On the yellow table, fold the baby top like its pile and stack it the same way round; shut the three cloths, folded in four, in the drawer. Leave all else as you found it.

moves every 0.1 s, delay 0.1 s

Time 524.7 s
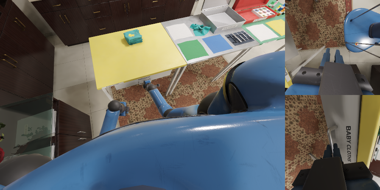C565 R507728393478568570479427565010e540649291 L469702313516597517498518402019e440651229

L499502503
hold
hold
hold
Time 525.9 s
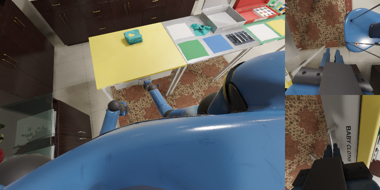C565 R507728392478568570479427565010e540650288 L469702312516597517498518402019e440651228

hold
R499504502500500500508 L499502501500500500503
R499505503500500500514 L499502501500500500508
R499505504501500501500
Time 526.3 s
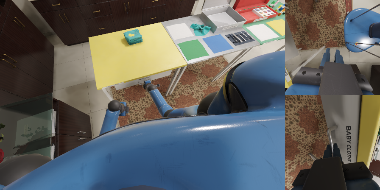C565 R507728392478568570479427565010e540650289 L469702312516597517498518402019e440651228

R499504503501500501522 L500502502500500500513
R501500498
R502495493 L500502501500500500507
R505488484499500500500
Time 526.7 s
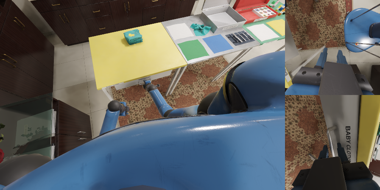C565 R507727392477567570479426564032e541650288 L469702312516597517498518402034e440650227

R508482478497500500507
R509481476495500500500
R509483477493500499505 L500502501499500500505
R509485477492499499500
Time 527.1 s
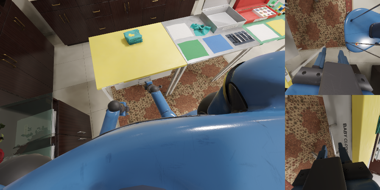C565 R510720383477570567479429567039e545651276 L469702312516597518498518402041e440650228

R509486476492499499504 L499502502500500500500
R510488476492499499500
R510489477493499499500 L500501501500500500504
R508493482495500500500
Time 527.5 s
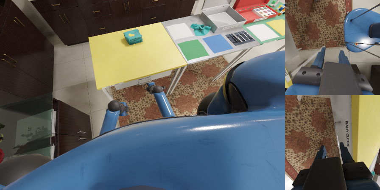C565 R515712371478578558478438575048e548651265 L469702312516597517498518402046e440651227

R506496487496500500500
R503499494
R500502500499500500503
R499503502
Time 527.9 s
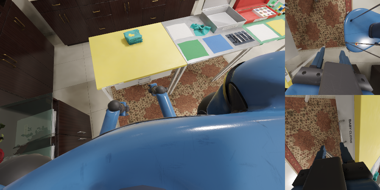C565 R517709365478582553477442578048e549651261 L469702312516597517498518402050e440651228

hold
hold
hold
hold
